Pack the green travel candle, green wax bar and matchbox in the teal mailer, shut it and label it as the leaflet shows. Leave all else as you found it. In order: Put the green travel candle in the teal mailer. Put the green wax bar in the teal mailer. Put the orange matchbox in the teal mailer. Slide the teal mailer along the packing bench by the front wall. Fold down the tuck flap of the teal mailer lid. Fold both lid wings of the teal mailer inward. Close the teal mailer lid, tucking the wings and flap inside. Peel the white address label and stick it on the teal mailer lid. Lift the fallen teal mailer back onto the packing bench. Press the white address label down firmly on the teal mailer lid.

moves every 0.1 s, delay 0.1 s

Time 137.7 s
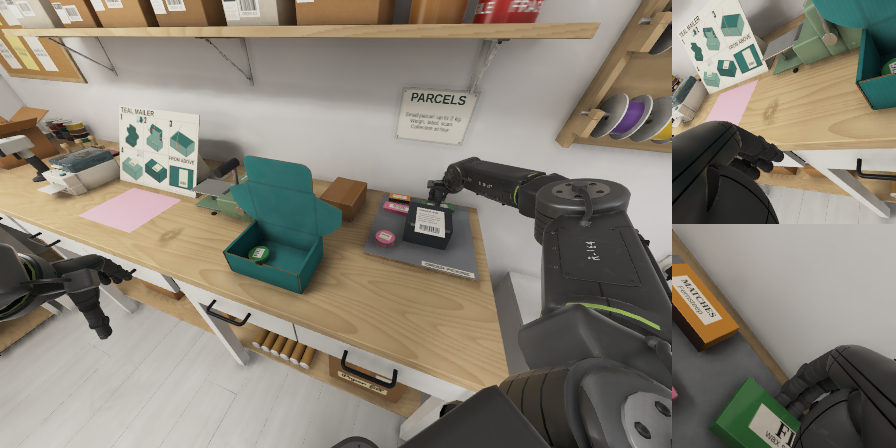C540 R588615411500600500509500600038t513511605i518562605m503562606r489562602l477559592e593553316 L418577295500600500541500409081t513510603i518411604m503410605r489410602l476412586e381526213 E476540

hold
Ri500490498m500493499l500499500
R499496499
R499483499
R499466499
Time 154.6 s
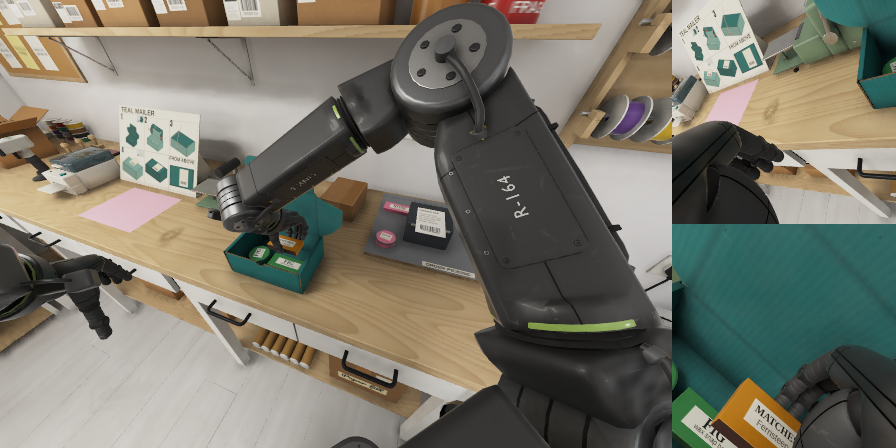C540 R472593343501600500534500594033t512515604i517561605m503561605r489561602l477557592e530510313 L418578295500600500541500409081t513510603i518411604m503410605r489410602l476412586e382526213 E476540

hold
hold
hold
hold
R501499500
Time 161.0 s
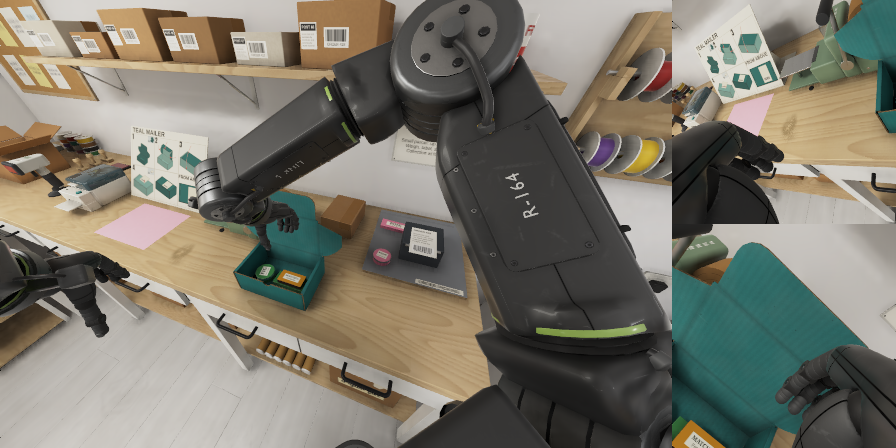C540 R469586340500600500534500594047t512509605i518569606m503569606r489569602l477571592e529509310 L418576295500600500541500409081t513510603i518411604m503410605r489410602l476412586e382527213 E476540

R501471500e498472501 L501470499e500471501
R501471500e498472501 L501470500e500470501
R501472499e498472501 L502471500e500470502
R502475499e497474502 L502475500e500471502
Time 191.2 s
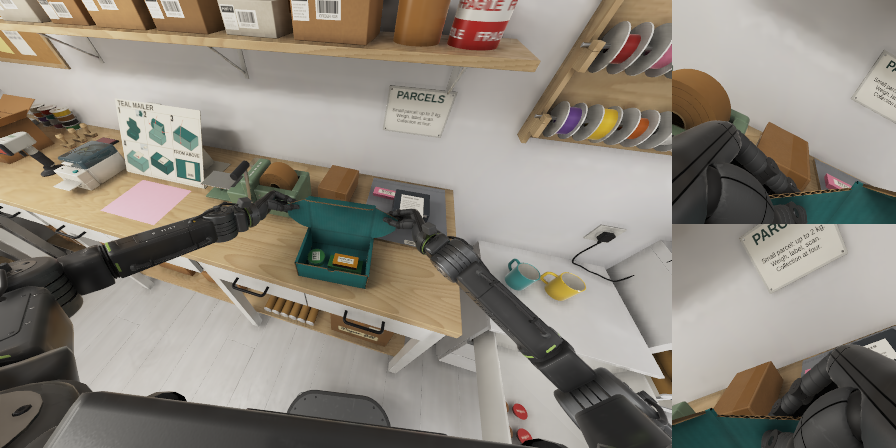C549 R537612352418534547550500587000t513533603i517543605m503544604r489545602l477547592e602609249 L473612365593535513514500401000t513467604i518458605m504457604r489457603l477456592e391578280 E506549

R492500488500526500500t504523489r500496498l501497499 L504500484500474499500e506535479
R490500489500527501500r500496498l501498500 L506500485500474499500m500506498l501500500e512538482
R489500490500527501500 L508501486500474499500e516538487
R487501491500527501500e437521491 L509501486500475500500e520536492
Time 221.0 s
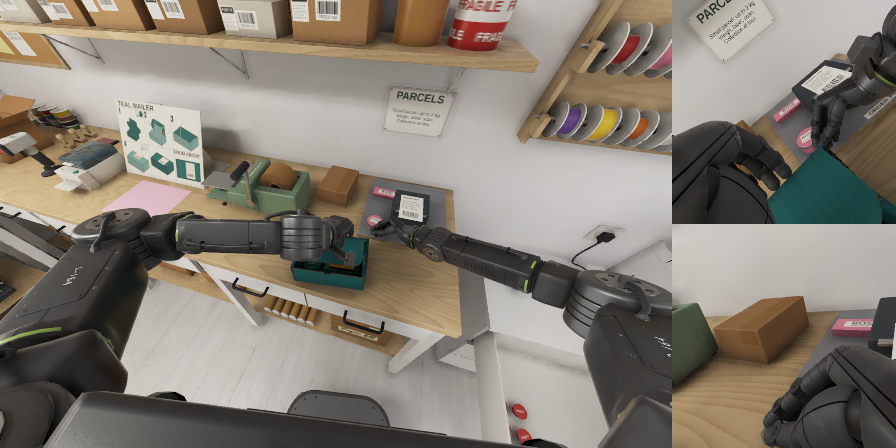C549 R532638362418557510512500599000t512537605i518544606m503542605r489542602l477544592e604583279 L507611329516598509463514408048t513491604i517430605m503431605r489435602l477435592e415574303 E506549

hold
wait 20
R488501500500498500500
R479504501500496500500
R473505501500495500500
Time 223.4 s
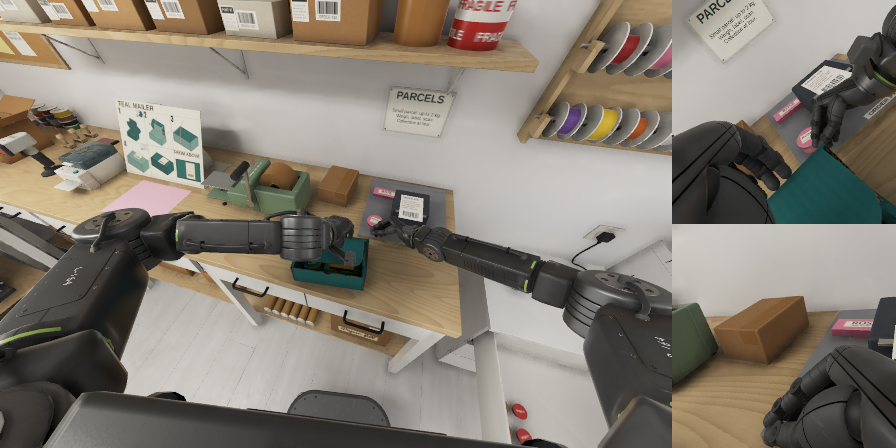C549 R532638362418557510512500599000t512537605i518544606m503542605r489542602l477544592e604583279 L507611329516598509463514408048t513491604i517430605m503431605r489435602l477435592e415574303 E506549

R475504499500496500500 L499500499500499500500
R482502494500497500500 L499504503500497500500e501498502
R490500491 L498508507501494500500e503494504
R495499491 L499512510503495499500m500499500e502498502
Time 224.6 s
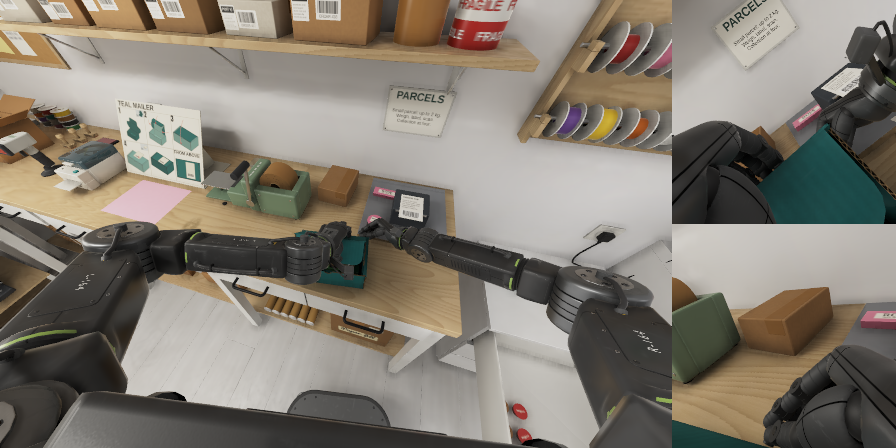C549 R523640360418557505506500600000t512537605i518544606m503542605r489542602l477544592e600584282 L507620335522594527470533410056t513496604i517427605m503427605r489427602l477426592e414581301 E506549

L497519489516500495500t498498500
L497517490510500497500
L497516491501500500500
L494513492492500503500t498497500i500502500
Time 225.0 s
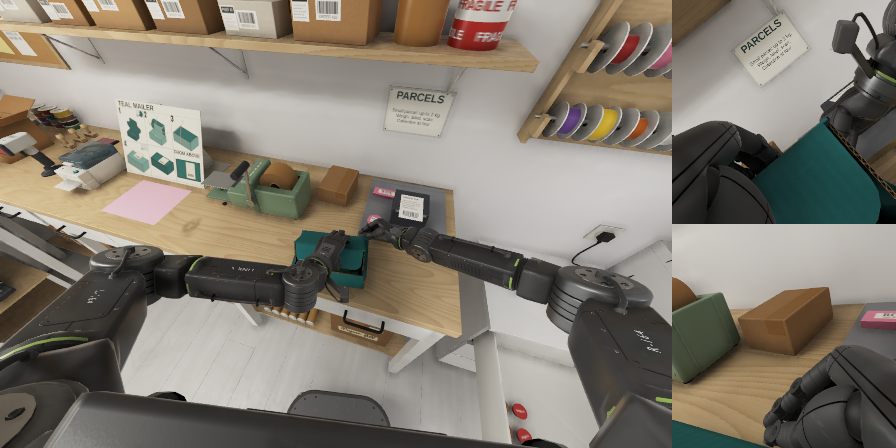C549 R523640360418557505506500600000t512537605i518544606m503542605r489542602l477544592e600584282 L506626333526587542472549417057t513496604i517426605m503426605r489427602l477425592e413589295 E506549

L492510493484500505500
L491507493479500507500e498483509
L492507492476500508500t501500500i500504500e501477514
L495508492475500508500m500504500e505477516
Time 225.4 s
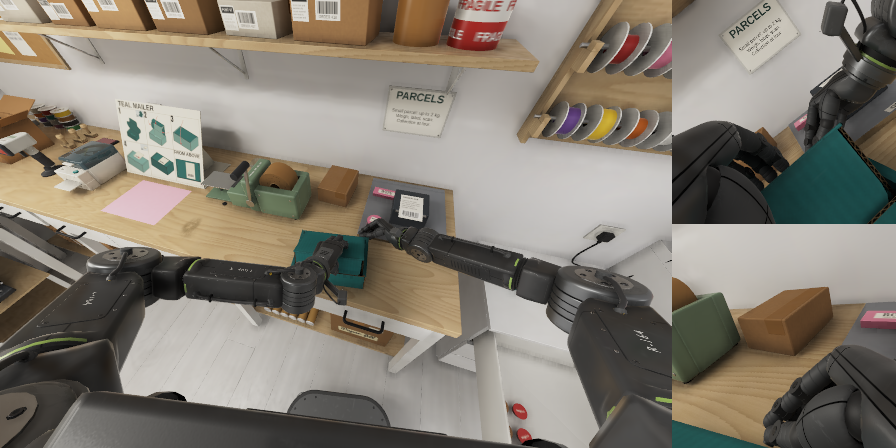C549 R523640360418557505506500600000t512537605i518545606m503542605r489542602l477544592e600584282 L505629331524591534471541413058t511494604i518424605m504423605r489426602l477425592e412588295 E506549

L497508492476500508500i500504500m500505500e507480516
L499508493478500507500i500501500m500506500
L500508495482500506500i500499500
L500505497488500504500m500505500
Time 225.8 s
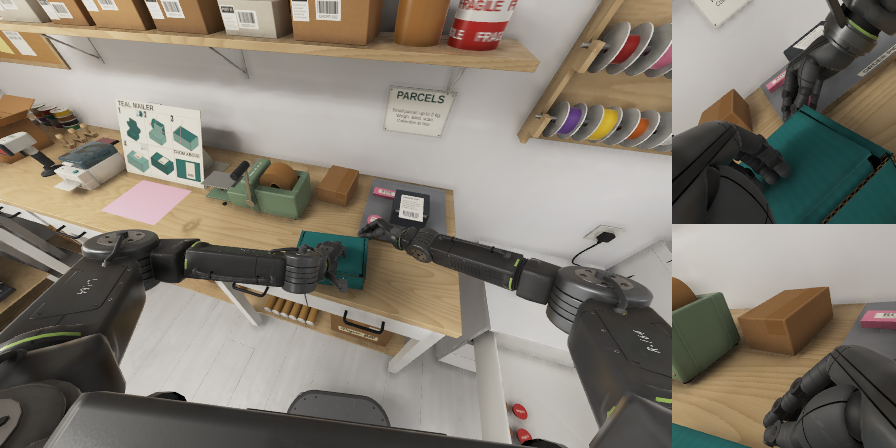C549 R523640360418557505506500600000t512537605i518544606m503542605r489542602l477544592e600584282 L503632327515599507469511406054t512494604i518429605m504425605r489426602l477425592e413582299 E506549

hold
hold
hold
hold
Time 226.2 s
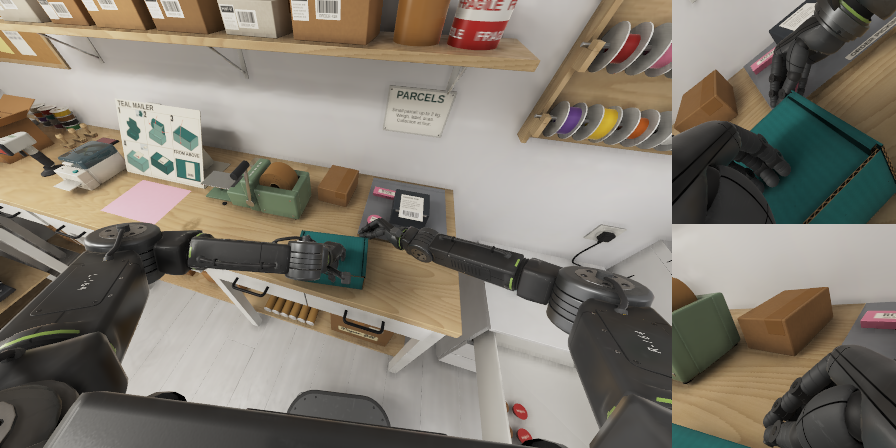C549 R523640360418557505506500600000t512537605i518544606m503542605r489542602l477544592e600584282 L503633326511599497468501405054t512494604i518427605m504428605r489426602l477425592e415580301 E506549

Lm499502501
hold
hold
hold
hold
hold
Lm500501500
hold
hold
hold
Lm500500501
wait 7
Lm499499500
hold
hold
Rt500503498
Lm500499501
hold
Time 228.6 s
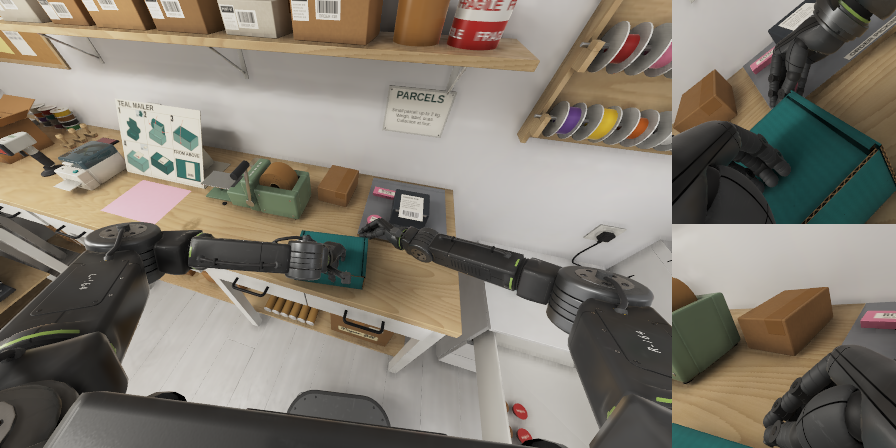C549 R523640360418557505506500600000t512537605i518544606m503542605r489542602l477544592e600584282 L503633326511599497468500405054t512494604i518427605m503427605r489426602l477425592e415580301 E506549

Rt501504499
R503497499 L499497499
R514489500 L499483500
R526479501500501499500r500501500 L498470502500503501500t500496500i500505500m500504500r500504500l500503500
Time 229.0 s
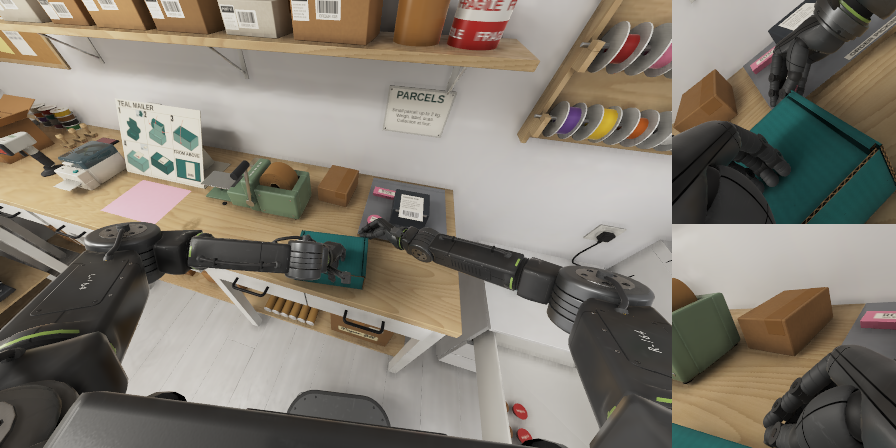C549 R524639360418557505506500600000t512536604i518544606m503542605r489542602l477544592e600584282 L503633326511599496468500405055t512494604i518427605m503427606r489426602l477425592e415580301 E506549

R537467502502502497500t500497500i500503500m500505501r500506500l499505500 L493465508501509502500t500495500i500506500r500505500l500504500
R538460501504504494500t500487501i500511501m500509501r500515501l498512500 L488470514502516503500t500495500i500506500m500505499r500505500l499504500
R531458499507506489500t500483500i500514500m500519502r500516500l499513500 L484480519503521503500t500495500i500505500m500505500r500505500l499504500e479473496
R523460498509508485500i500513500m500513500l500512500 L482488522504523503500t500496500i500505500m500505500r500505500l500504500e481474495
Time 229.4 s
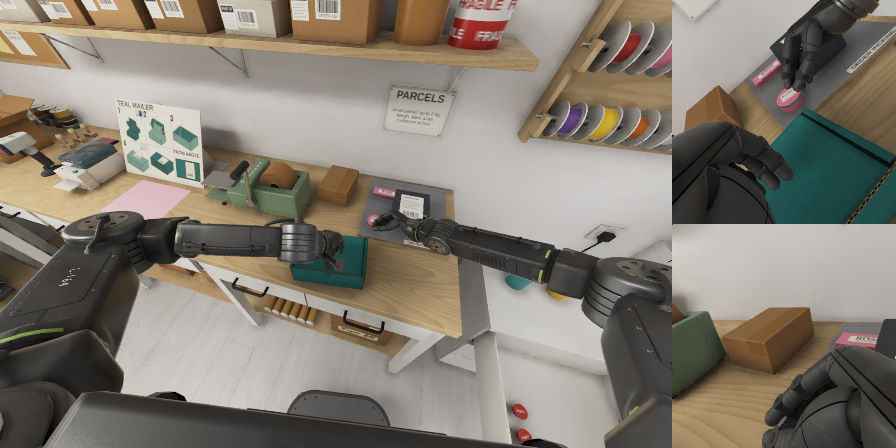C549 R534630361420560509509497600006t512530605i518550606m503548606r489552603l476552592e607576280 L500624329509600496459500409045t513489604i518433605m503431605r489431602l477430592e412574302 E506549

R518461499511510482500i500507499m500508499l501507500 L481493523504524503500t500496500i500505500m500505500r500505500l500504500e482477494
R516462500512512481500l501504500 L480495523504524503500t500496500i500504500m500505500r500505500l500504500
R515464501513512481500 L480495523504524504500t500496500i500504500m500505500r500505500l500504500
R514467500513512481500 L480495524504524504500t500496500i500504500m500505500r500505500l500504500
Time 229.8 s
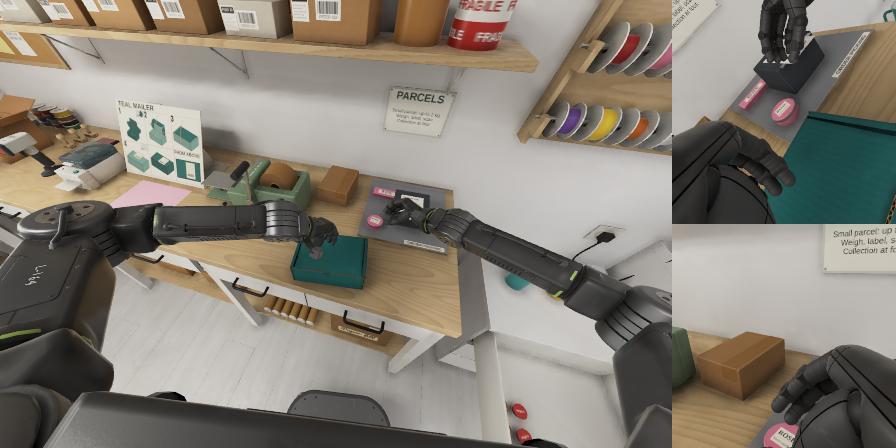C549 R541619362434572523517484597027t512520604i518560605m503559605r489560602l477561592e612581271 L495622337504600499436502423034t513485604i518439605m503438605r489438602l477435592e406567300 E506549

R514472500513512481500 L481495524504524504500t500496500i500504500m500505500r500505500l500504500
R514479499512512481500 L481496523504524504500t500496500i500504500m500505500r500505500l500504500
R515487500512511481500 L481496523504524503500t500496500i500504500m500505500r500505500l500505500
R515494500512511482500 L482496521504522503500t500496500i500504500m500505500r500505500l500505500
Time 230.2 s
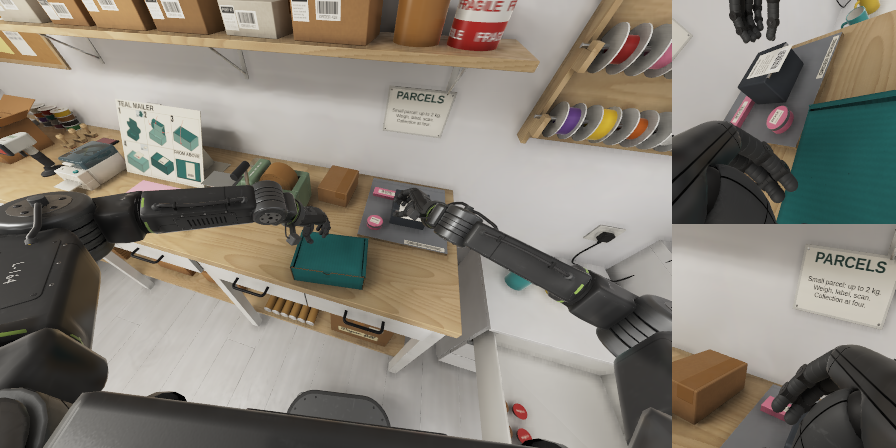C549 R545611362452579539523469592027t512519604i518560605m503559605r489560602l477561592e613583268 L489621343500600501421501439025t513481604i518443605m503443605r489443602l477439592e403562299 E506549

R516500500512511481500 L486496517503518502500t500496500i500504500m500505500r500505500l500505500
R516502500512511481500 L490496513503514502500t500496500i500504500m500505500r500505500l500505500
R517504500512511481500 L492497509502510502500t500496500i500504500m500505500r500505500l500505500
R517505500512511482500 L494498506502508501500t500495500i500504500m500505500r500505500l500505500
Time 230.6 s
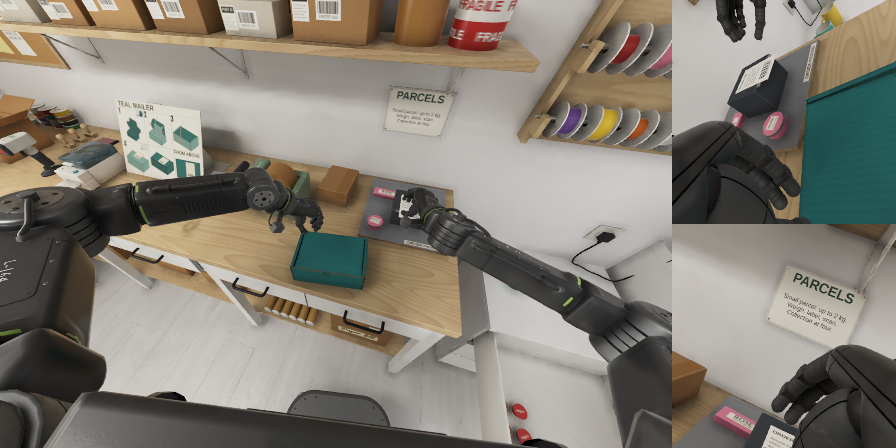C549 R551610363474580553526453584027t512519604i518560605m503559605r489560602l477561592e612586267 L484620349498600505409500458015t513476604i518448605m503449605r489449602l477445592e403560299 E506549

R517506500512512482500 Lt500495500i500504500m500505500r500506500l500505500
R516508500512512481500 Lt500495500i500504500m500505500r500506500l500505500
R513516500512512481500e487516502 Lt500495500i500505500m500505500l500506500
R510525499512511482500e484519502 Lt500495500i500505500l500505500
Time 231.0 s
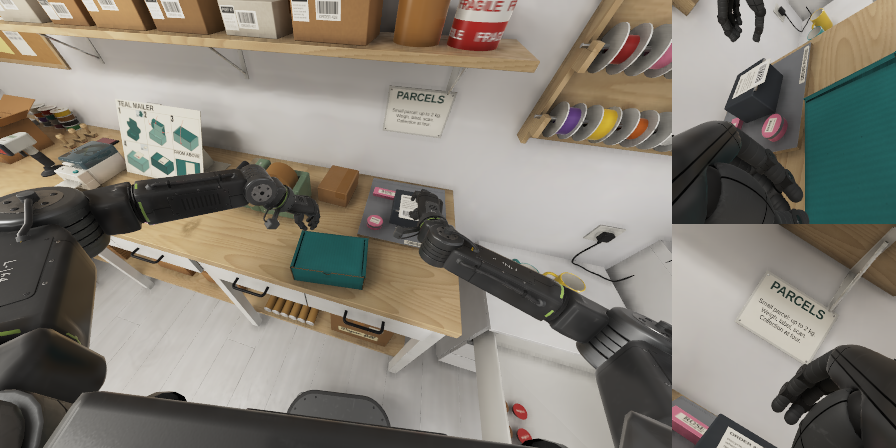C549 R558612364500575566524436573027t512519604i518560605m503559605r489560602l477561592e610590267 L483619351498600507407500464003t513470605i518454605m503456606r489457603l477452592e403560299 E506549

R505533498510509484500e481521502 Lt500495500i500504500
R501534498508507487500e481521502 Lt500496500
R499525498 Lt500495498i499503499m500501499
Lt501490496i499507497m500502498
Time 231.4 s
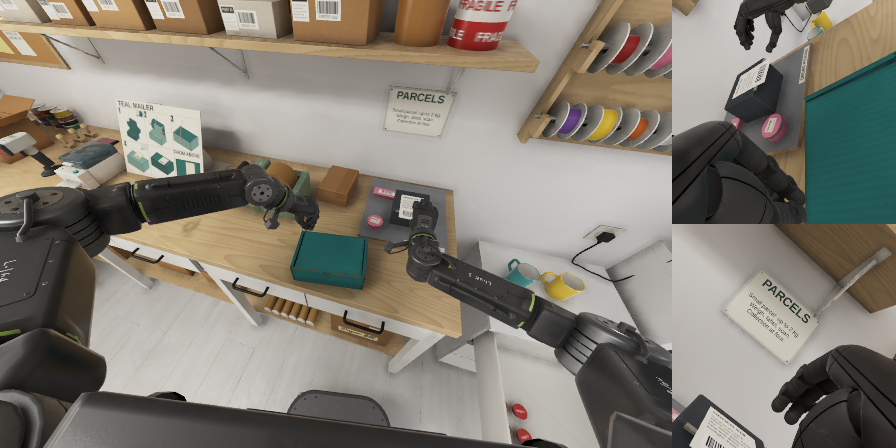C549 R560622364518566573519425563027t512519604i518560605m503559605r489560602l477561592e605596267 L483619351498600507407500464000t513466605i518457606m503458606r489458602l477456592e403560299 E506549

Lt501487495i499508497m500503498
Lt501496499i500504499m500501500
Lt501497499
hold
hold
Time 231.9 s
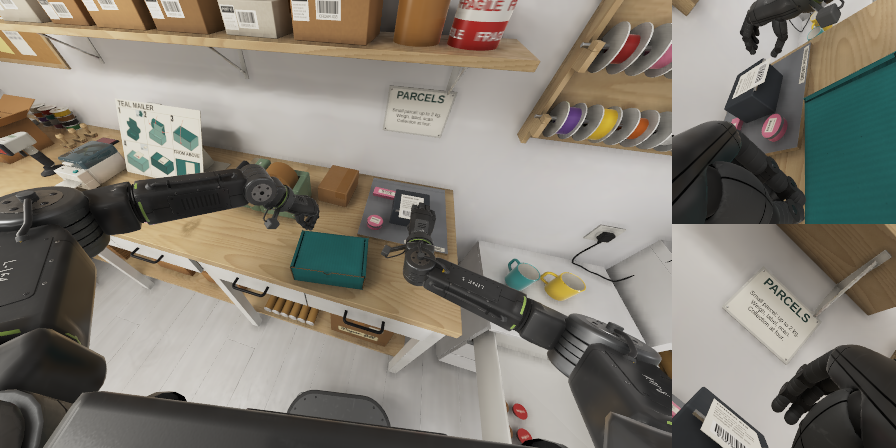C549 R560624364521565573518424562027t512519604i518560605m503559605r489560602l477561592e603598267 L483619351498600507407500464000t512465604i518457606m503459605r489458602l477456592e403560299 E506549

hold
R501499500 Li500502499
R502499500
hold
R501499499 Lt500496499
hold
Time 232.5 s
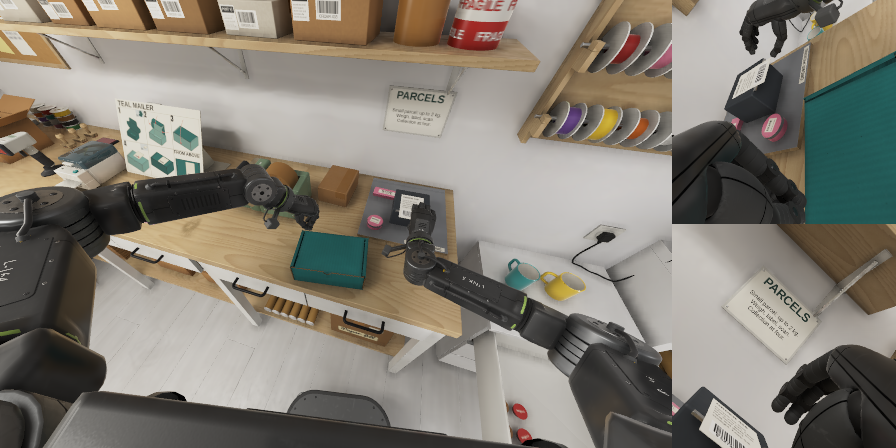C549 R561624364521565573518424562027t512519604i518560605m503559605r489560602l477561592e603598267 L483619351498600507407500464000t512466604i518459605m503459605r489458602l477456592e403560299 E506549

Lt500496499
Lt501497499
hold
Li500499500
hold
Lt500496498i500499500
hold
Lt500495498i500500499
R501503501
R502512505
R504519510
R504519512500501500500
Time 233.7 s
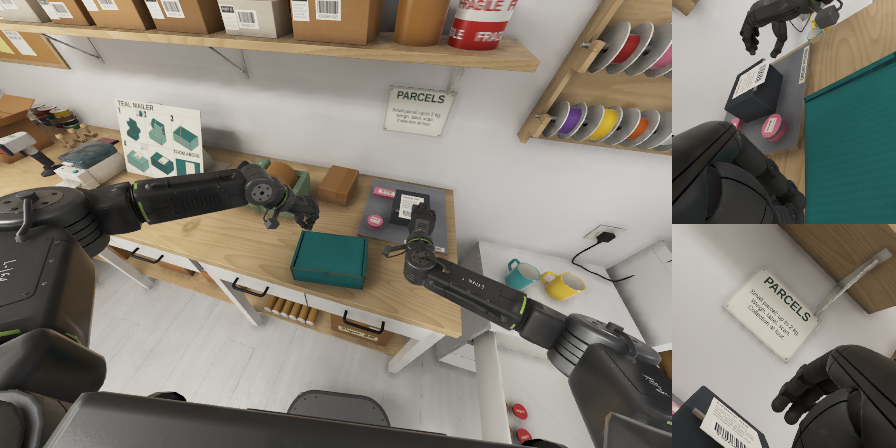C549 R561625365521565573518424562027t512519604i518560605m503559605r489560602l477561592e603598267 L483619351498600507407500464000t512467604i518460605m503460605r489458602l477456592e403560299 E506549

R504515513
R504510512 Lt501496499
R504507513t500505500i500495500m500496500r500495500l500497500
R505506513m500495500r500494500l500496500
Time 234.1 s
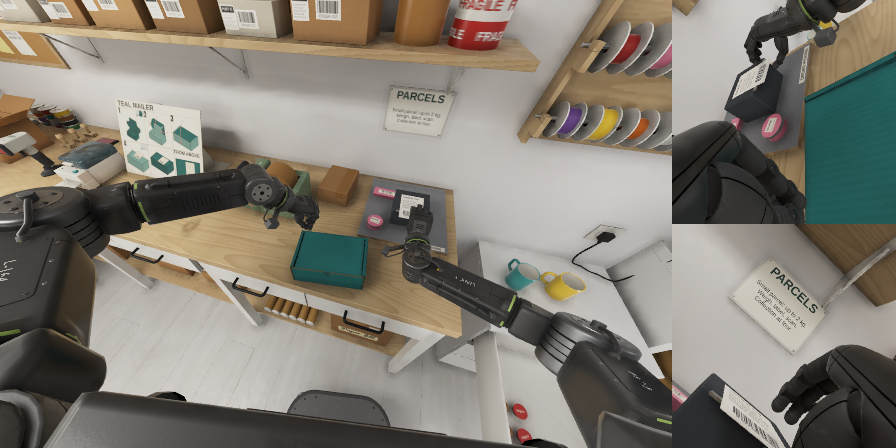C549 R562630369521565573518424562027t512519604i518560605m503559605r489560602l477561592e599600269 L483619351498600507407500464000t512467604i518460605m503460605r489458602l477456592e403560299 E506549

R504505513t500505500i500495500m500495500r500494500l500496500
Rt500504500i500495500m500495500r500494500l500495500 Li500499500
Rt500504500i500495500m500495500r500494500l500494500
Rt500504500i500494500m500495500r500494500l500494500
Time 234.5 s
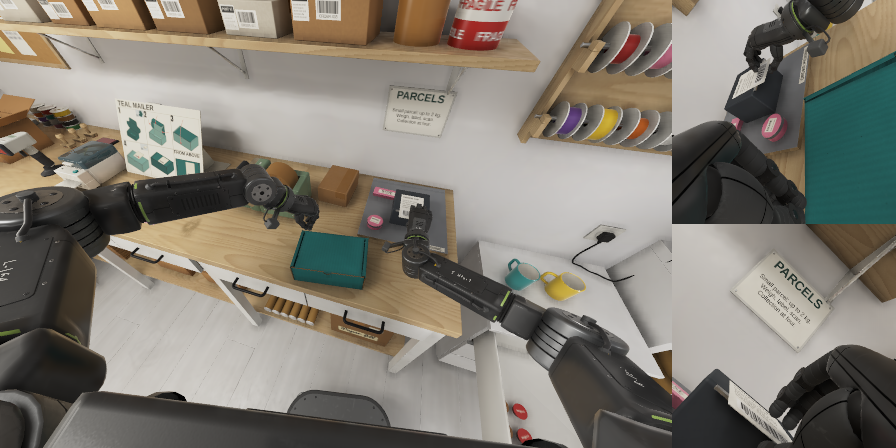C549 R563632373521565573519424562017t512524604i518555605m503554605r489554602l477557592e597600271 L483619351498600507407500464000t512467604i518460605m503460605r489458602l477456592e403560299 E506549

Rt500504500i500494500m500495500r500494500l500494500
Rt500504500i500494500m500495500r500494500l500494500
Rt500504500i500494500m500495500r500495499l500494499
Rt500505500m500494500l500495499
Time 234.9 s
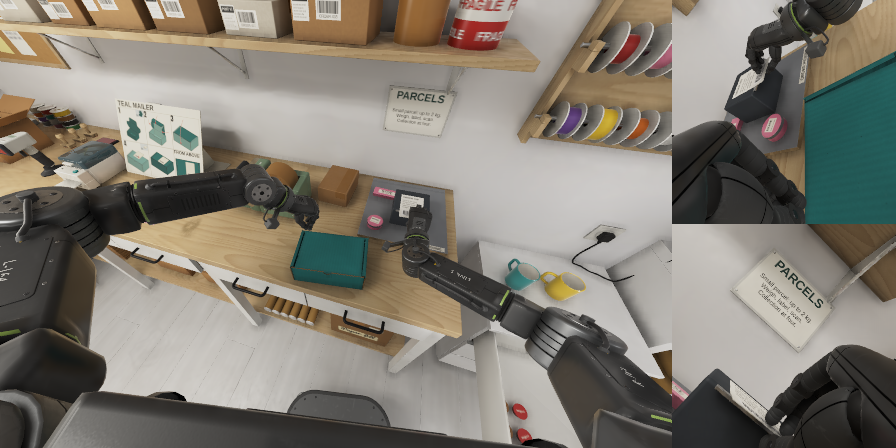C549 R564632374521565573519424562005t513529604i518547606m503548605r489545603l477549592e597600271 L483619351498600507407500464000t512467604i518460605m503460605r489458602l477456592e403560299 E506549

Rt500503499i500497499m501498499l500495500 Li501499500
Rt501509497i499495498m501497498l500496500
hold
Rt501509497i499493498m500496498l500497500 Li500499500
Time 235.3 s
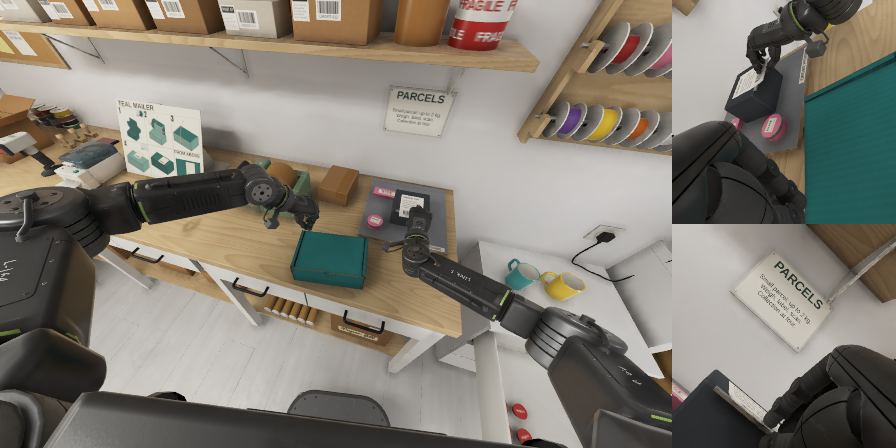C549 R564632374521564573519424562003t512530605i518546606m503546606r489543602l477543592e597600271 L483619351498600507407500464000t512467604i518460605m503460605r489458602l477456592e403560299 E506549

Rt501508498m500495498r501499500
Rt501509497i500492497
Rt501510497i500491497r501498499 Lt500496498
R500499499i500491496m500494497
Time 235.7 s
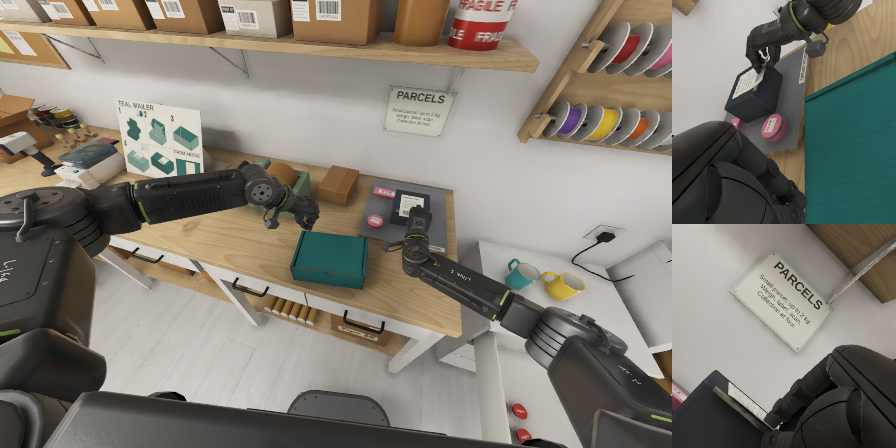C549 R564632374521564574518423562001t512532604i517545606m503546606r489544602l477540592e597600271 L483619351498600507407500464000t512467604i518460605m503460605r489458602l477456592e403560299 E506549

R500492499t501511496i499490496
R500484500e505492503
R500477500t502512496i499490496e507490504
R501471501e508488505
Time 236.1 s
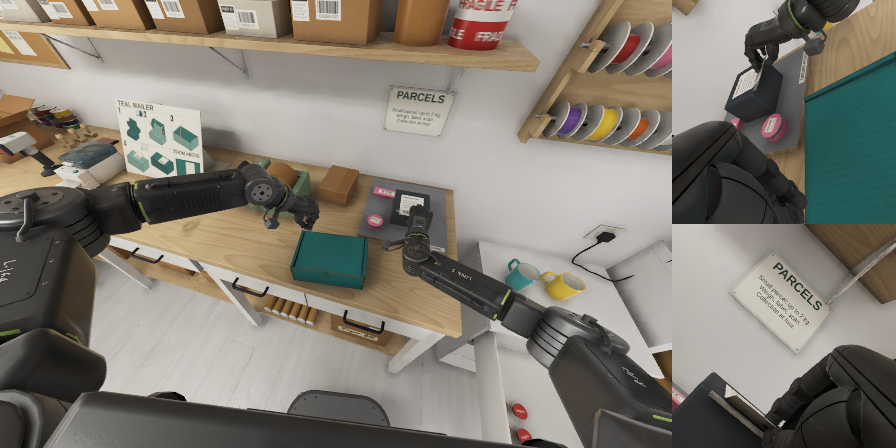C549 R564631374521564573518424562000t513534604i518544606m503545605r490543602l477540592e598600271 L483619351498600507407500464000t512467604i518460605m503460605r489458602l477456592e403560299 E506549

R502465504e508487506
R503460508e507485508
R503457511e506483510
R496458507501499500500
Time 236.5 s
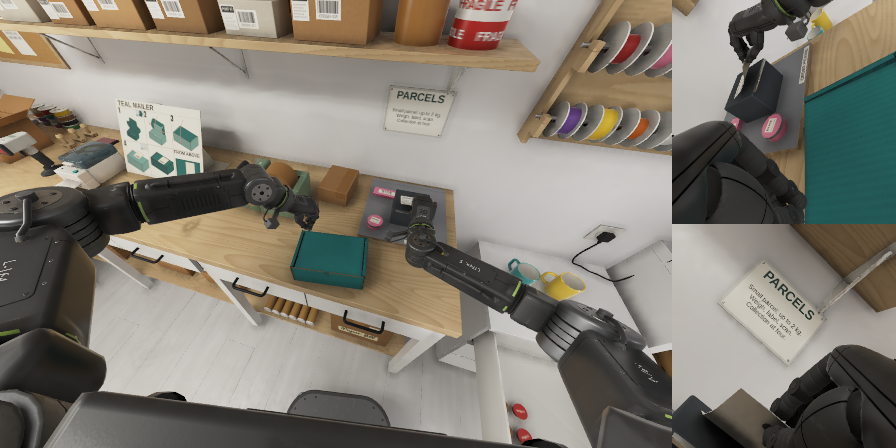C549 R564621375521565573519424562000t513535604i519543605m503544605r490542601l477540592e601596273 L483619351498600507407500464000t512467604i518460605m503460605r489458602l477456592e403560299 E506549

R481465494502498499500
R464474480504497499500
R450486467504497499500
R442494459505497499500e477529493
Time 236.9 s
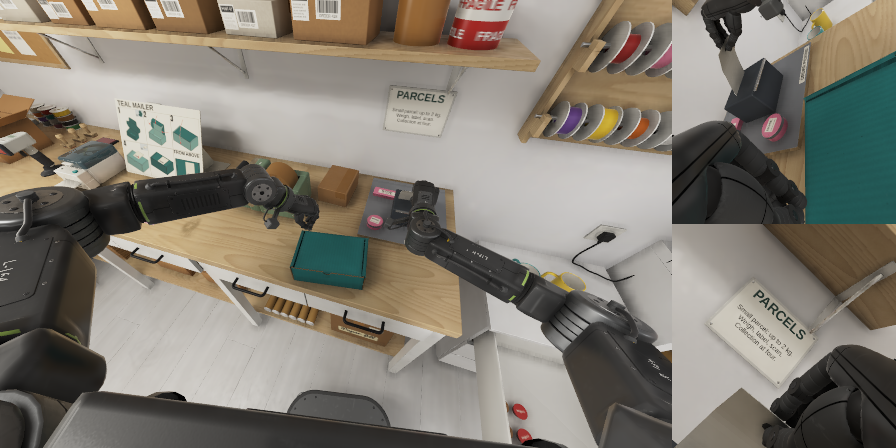C549 R561610376521564574518423561000t513535604i519543605m503544605r490542601l477540592e601593274 L483619351498600507407500464000t512467604i518460605m503460605r489458602l477456592e403560299 E506549

R439499455505497499500e468541486
R438501454505496499500e460550478
R438501453505496499500e453552472
R438502453506497499500e447552466
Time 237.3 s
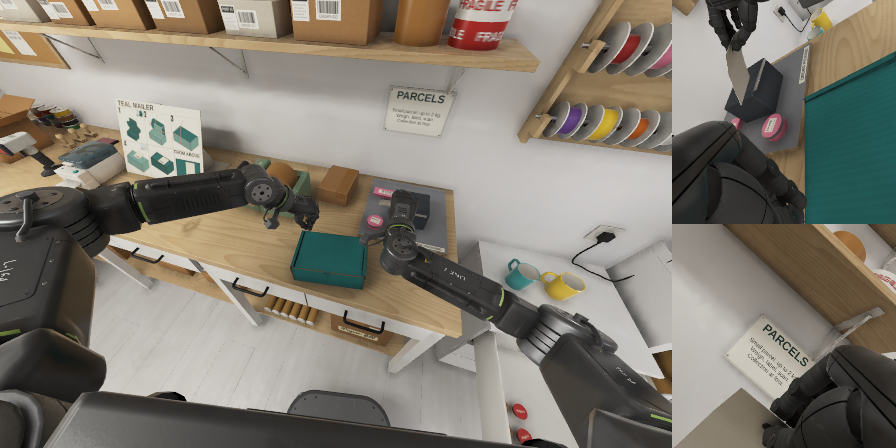C549 R541608363518560578514420558000t513535604i519543605m503544605r490542601l477540592e593603271 L483619351498600507407500464000t512467604i518460605m503460605r489458602l477456592e403560299 E506549

R439503453506497499500e441549461
R439506453506497499500e438544455
R439511454505497499500e440536454
R443513456505497499500e449525462
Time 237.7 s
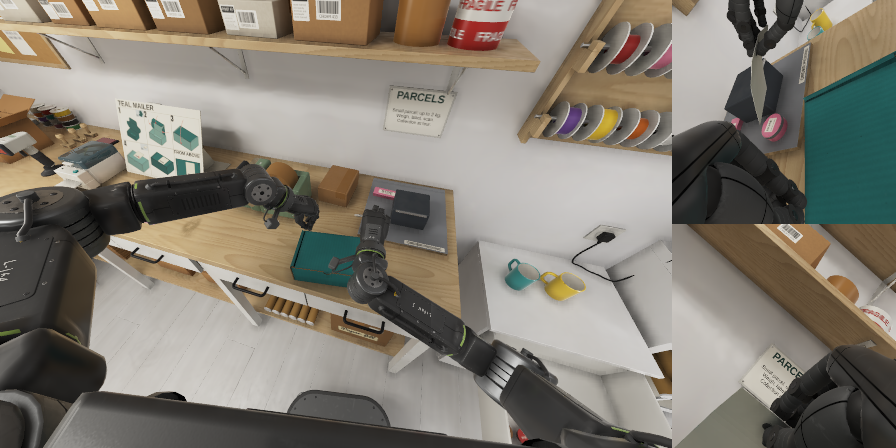C549 R522609349516555582511416554000t513535604i519543605m503544605r490542601l477540592e577619260 L483619351498600507407500464000t512467603i518460605m503460605r489458602l477456592e403560299 E506549

R450514462505497499500
R462512471
R477507482
hold
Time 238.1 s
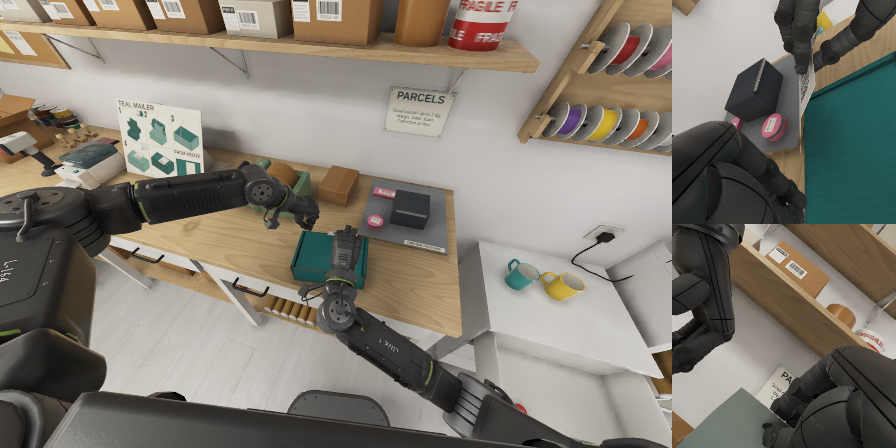C549 R506613337514551585508414550000t513535604i519543605m503544605r490542601l477540592e563626250 L483619352498600507407500464000t512466603i518459605m503460605r489458602l477456592e403560299 E506549

Rt500511496i498491496m501496498
hold
hold
R500508499
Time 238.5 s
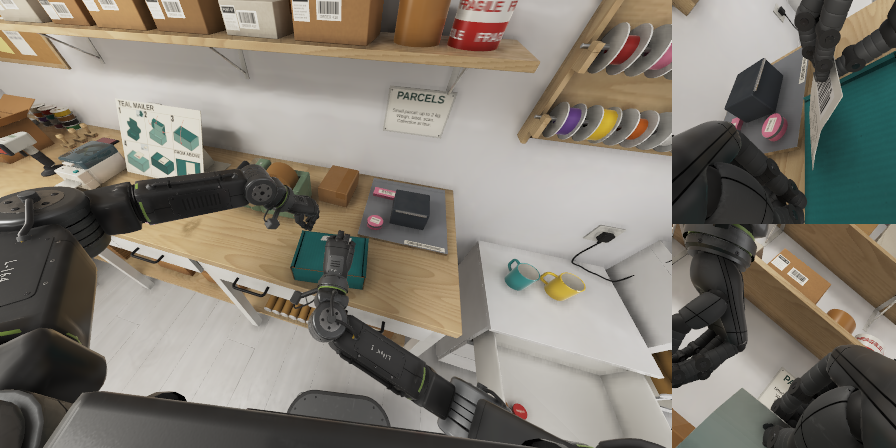C549 R503614335514550585508413549000t513535604i518543605m503544605r490542601l477540592e561626249 L483620351498600507407500464000t512466603i518459605m503460605r489458602l477456592e403560299 E506549

R500516500
R500522499
R501522498
R501520495500499500500
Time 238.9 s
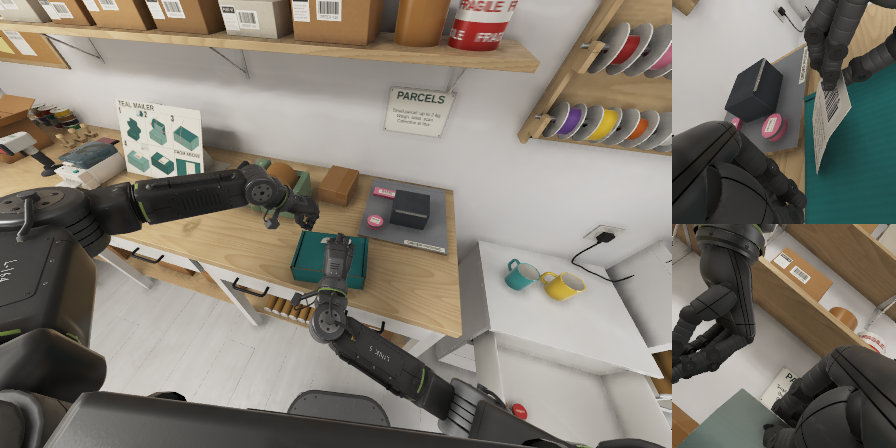C549 R503617335514550585508413549000t512535604i518543605m503544605r490542601l477540592e561626249 L483619351498600507407500464000t512466603i518459605m503460605r489458602l477456592e403560299 E506549

R500518492
R499517490
R499516489
R500516489
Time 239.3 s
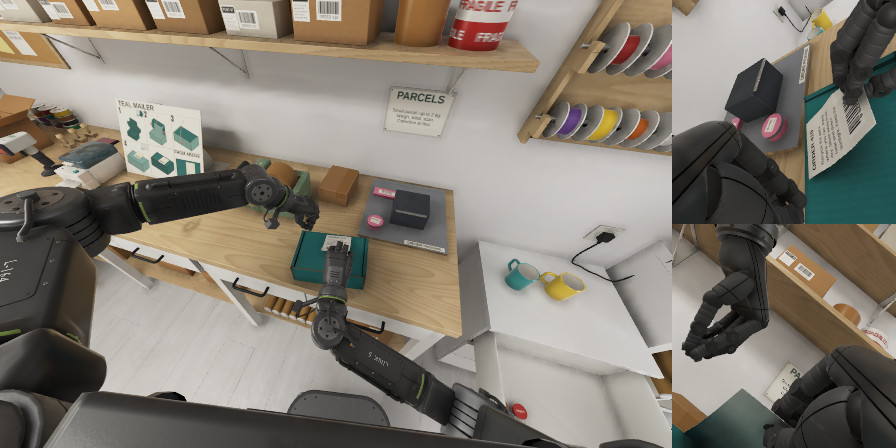C549 R502624333513550586508413549000t512535604i518543605m503544605r490542601l477540592e562627247 L483619351498600507407500464000t512466603i518459605m503460605r489458602l477456592e403560299 E506549

R500515489e498503490
R500515491e496503489
R499514493e494503488 Li500501500
R500510495
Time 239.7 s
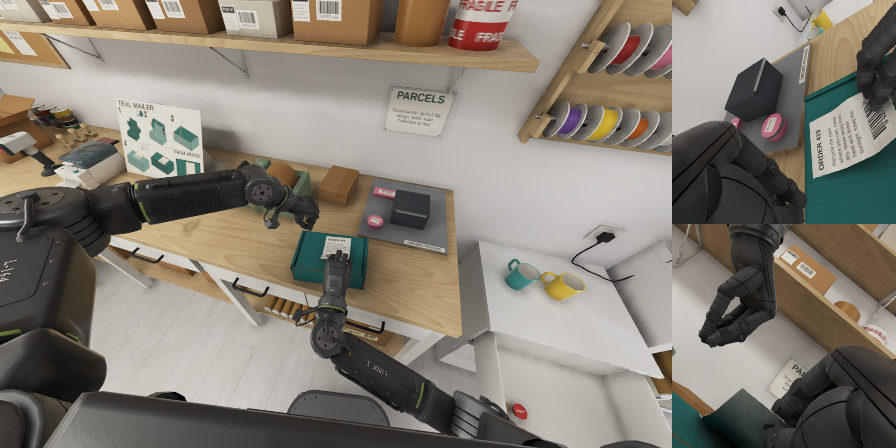C549 R502629330513550586508413549000t512535604i518543605m503544605r490542601l477540592e561627244 L483619351498600507407500464000t512466603i518459605m503460605r489458602l477456592e403560299 E506549

Lt501496499
hold
Li499502499
Lt501496500
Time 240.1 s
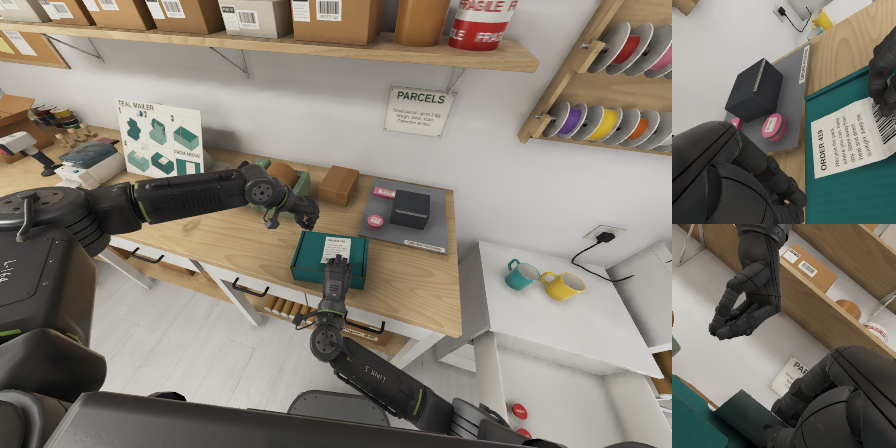C549 R502631329513550586508413549000t512535604i518543605m503544605r490542601l477540592e560628242 L483619352498600507407500464000t512466603i519458605m503459605r489458602l477456592e403560299 E506549

hold
L503500499
L514504498500500501500e509499507
L528510497e520502514
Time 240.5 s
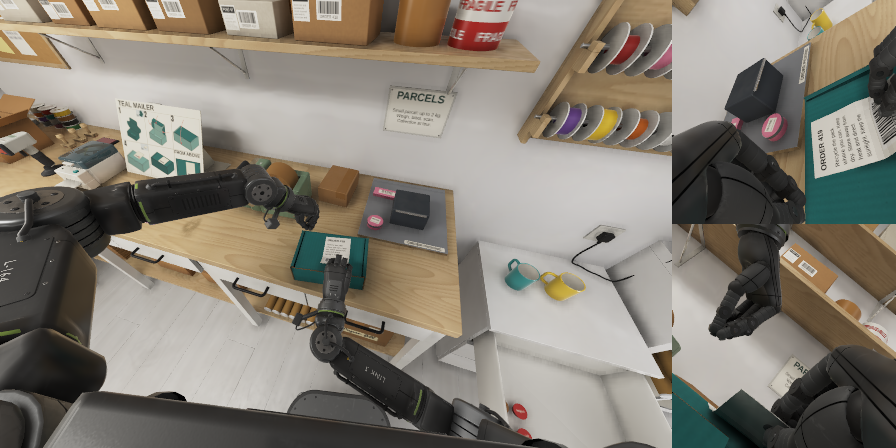C549 R502631329513550586508413549000t512535604i518543605m503544605r490542601l477540592e560628241 L483619351498600507407500464000t512465604i518458605m503459605r489458602l477456592e403560299 E506549

L545516495e531506520
L555521494e540511523
L552521494e538511520
L541519495
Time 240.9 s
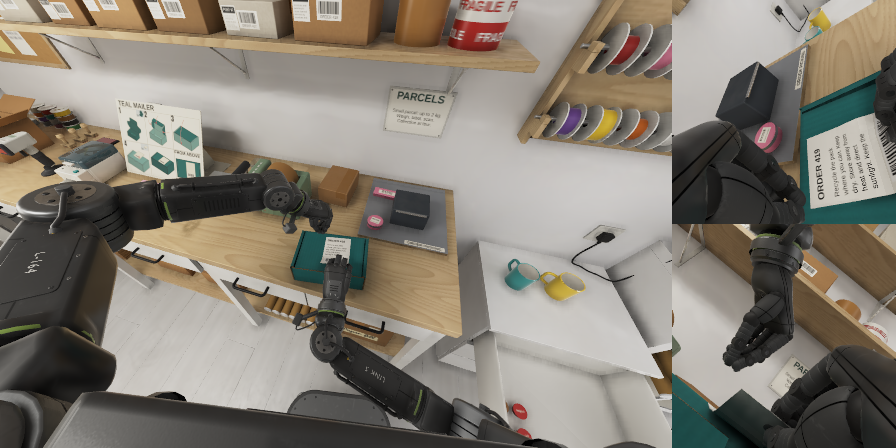C549 R502631329513550586508413549000t512535604i518543605m503544605r490542601l477540592e561628242 L492623351497600506407499464000t512465604i518457605m503459605r489458602l477456592e412561305 E506549

L526518496
L513518496
L505517496
Rt502511496m500497499 L501514495
